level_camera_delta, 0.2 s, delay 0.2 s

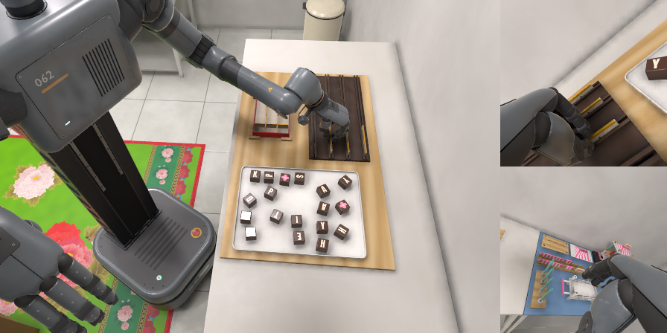R -239 435 130, 0 100 -1, 82 -1 -57, 96, tips 17 -13 122, 29 106 123, 6 107 125, -18 107 121. L 219 851 674, 0 100 2, -100 0 7, 0, tips 17 -39 123, 24 -53 124, 6 -54 124, -13 -41 64. Camera 890, -3 83 56, 100 3 0

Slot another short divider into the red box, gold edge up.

R500500499500500500500 L500490500t501489496i499508497m500505498r500500495
